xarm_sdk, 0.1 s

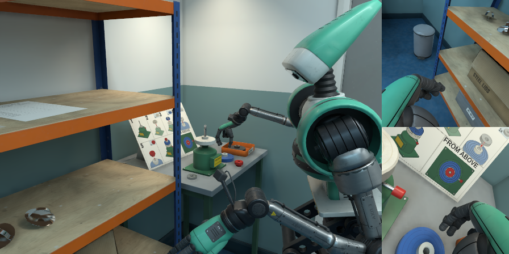R 428 -581 85, 0 0 -100, 89 -46 0, 44, tips 15 17 125, 24 76 126, 6 76 125, -10 40 66, -22 39 60. L 416 303 76, 53 -47 -71, -53 -83 16, 96, tips 15 12 123, 21 -106 124, 4 -106 125, -13 -107 122, -28 -104 102. Base. Camera 246 1007 569, 22 -95 -24, -97 -22 0
right.set_servo_cartesian([427.9, -581.5, 84.5, 180.0, -0.2, 62.8])
right.set_gripper_position(392)
right.move_thumb(14.8, 17.0, 124.7)
right.move_index(23.9, 76.2, 125.8)
right.move_middle(6.1, 76.4, 125.4)
right.move_ring(-10.3, 40.2, 65.9)
right.move_little(-21.6, 38.7, 59.7)
left.set_servo_cartesian([415.6, 303.2, 75.9, 167.5, -43.5, -24.1])
left.set_gripper_position(850)
left.move_thumb(15.0, 12.0, 123.1)
left.move_index(21.1, -105.7, 124.2)
left.move_middle(4.0, -106.2, 125.3)
left.move_ring(-12.6, -106.9, 121.5)
left.move_little(-28.2, -104.4, 102.2)
base.move(0.0, 0.0, 0.0)

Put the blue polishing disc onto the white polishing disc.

right.set_servo_cartesian([427.6, -580.7, 84.9, 180.0, -0.2, 62.4])
right.set_gripper_position(390)
right.move_middle(6.1, 75.6, 125.4)
right.move_ring(-10.4, 40.8, 65.1)
right.move_little(-21.2, 38.9, 59.1)
left.set_servo_cartesian([415.4, 303.6, 75.7, 167.5, -43.5, -24.1])
base.move(0.0, -0.1, 0.0)
